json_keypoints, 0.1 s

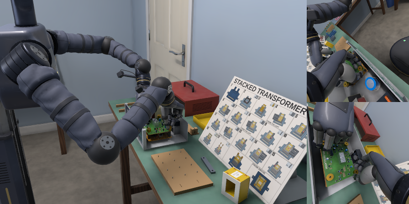R 543 -106 896, 0 -1 -100, 65 76 -1, 17, tips 13 30 124, 23 63 125, 6 60 124, -10 42 56, -22 42 51. L 450 8 895, 0 1 -100, 18 98 1, 17, tips 15 -30 123, 23 -65 125, 5 -59 123, -10 -43 56, -22 -42 50. Base. Camera 243 -1077 1397, 22 90 -37, 97 -24 -2
{"right": {"points": [543.1, -105.1, 1016.0, 530.6, -119.9, 896.2, 554.6, -92.0, 895.9], "thumb": [13.0, 29.7, 124.3], "index": [23.3, 63.0, 125.0], "middle": [6.2, 60.0, 123.9], "ring": [-9.7, 41.8, 56.0], "little": [-21.7, 41.5, 51.1]}, "left": {"points": [450.0, 6.9, 1015.4, 453.3, 25.9, 895.5, 446.8, -10.2, 895.2], "thumb": [15.3, -30.2, 123.5], "index": [23.2, -64.5, 125.5], "middle": [5.4, -59.1, 122.7], "ring": [-10.0, -43.2, 55.7], "little": [-21.9, -41.7, 50.4]}, "base": [0.0, 0.0, 0.000]}

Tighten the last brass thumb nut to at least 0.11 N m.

{"right": {"points": [543.2, -106.6, 1016.1, 535.9, -123.4, 896.1, 549.8, -89.7, 896.1], "thumb": [13.0, 29.8, 123.7], "index": [23.4, 63.3, 125.0], "middle": [6.2, 60.0, 123.8], "ring": [-10.1, 42.6, 55.7], "little": [-21.3, 41.3, 51.4]}, "left": {"points": [449.7, 6.4, 1014.9, 446.8, 25.1, 895.0, 451.9, -11.5, 894.8], "thumb": [15.2, -30.9, 123.4], "index": [23.1, -64.0, 125.4], "middle": [5.4, -61.1, 124.2], "ring": [-10.0, -42.2, 57.3], "little": [-21.9, -41.2, 52.5]}}
